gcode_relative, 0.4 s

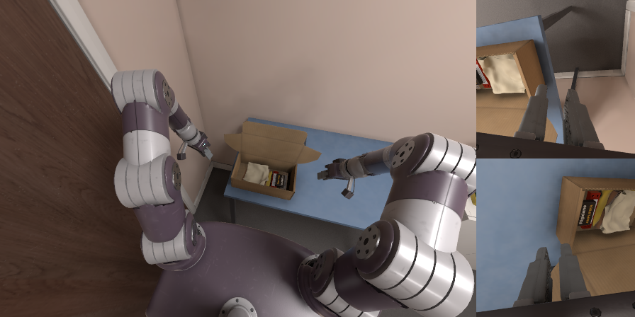R 454 -236 1018, 24 32 -92, -26 93 25, 15. L 436 268 1027, 14 -26 -96, 37 91 -19, 23. Base. Camera 12 17 1682, 55 14 -82, 24 -97 0

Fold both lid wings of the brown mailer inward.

T1 G91 G1 X45.9 Y-20.5 Z-5.7 A5.4 B1.4 C-7.3 S8.8
T2 G91 G1 X45.3 Y-2.2 Z-7.4 A-7.9 B-1.5 C11.0 S16.6
